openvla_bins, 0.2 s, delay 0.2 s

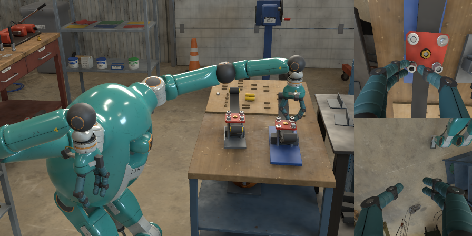R -227 211 1138, 3 91 41, 42 -39 82, 40, tips 0 -29 145, 12 28 146, -12 28 146. L 492 -6 1810, 4 91 42, -99 -3 16, 17, tips 0 17 146, 12 -15 146, -12 -18 147. Base. Camera 886, -4 -91 -41

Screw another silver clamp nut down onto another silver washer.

128 128 128 128 128 128 82 128 128 128 128 128 128 128 128 128 129 128 127 125 46 90 41 128 128 128 128 127 128 128 128 128 128 128 128
